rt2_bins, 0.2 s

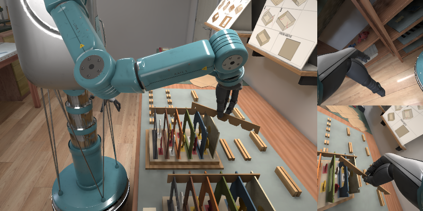R 470 -494 1022, -1 -1 -100, 81 59 -1, 1, tips 15 37 124, 21 53 125, 4 54 125. L 144 310 581, -1 0 -100, -100 0 1, 96, tips 15 12 123, 21 -106 124, 4 -106 125. Base. Camera 157 -939 1317, 22 84 -49, 97 -23 5

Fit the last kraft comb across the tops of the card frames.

0 109 127 128 128 129 156 255 128 128 128 128 128 128 128 128 128 128 128 128 128 128 128 0 128 128 128 128 128 128 128 128 128 128 128 128
